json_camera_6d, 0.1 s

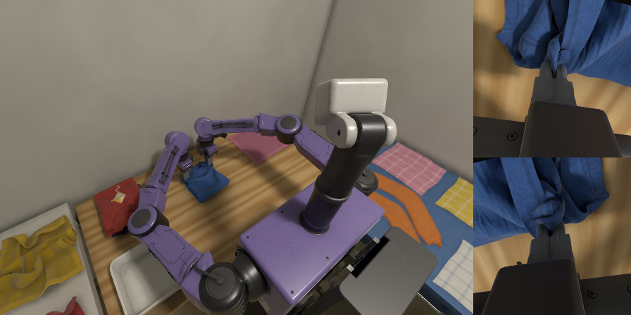R -133 19 1080, -1 68 73, -66 -55 51, 4. L -230 81 1021, -1 68 73, 66 55 -51, 4. Base. Camera 865, 1 -68 -73
{"right": {"position": [-0.133, 0.019, 1.080], "rotation": [-0.750, 0.479, -0.457, -0.662, -0.550, 0.509], "gripper": 0.004}, "left": {"position": [-0.230, 0.081, 1.021], "rotation": [0.752, -0.478, 0.454, 0.659, 0.552, -0.511], "gripper": 0.004}, "base": [0.000, 0.000, 0.000]}

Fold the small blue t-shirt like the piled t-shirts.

{"right": {"position": [-0.136, 0.020, 1.085], "rotation": [-0.750, 0.479, -0.457, -0.662, -0.553, 0.506], "gripper": 0.000}, "left": {"position": [-0.232, 0.082, 1.026], "rotation": [0.752, -0.478, 0.453, 0.659, 0.556, -0.507], "gripper": 0.000}, "base": [0.000, 0.000, 0.000]}
